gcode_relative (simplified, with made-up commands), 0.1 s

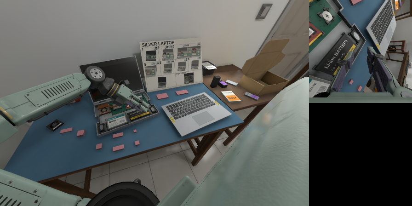R 559 -230 66, -44 -56 -70, -65 -34 68, 35. Base. Head -38 44. Camera 221 -50 463, 57 -44 -69, -61 -79 0

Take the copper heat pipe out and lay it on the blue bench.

G91 G1 X11.2 Y5.9 Z0.5 A1.6 B-2.2 C-3.5 S34.5
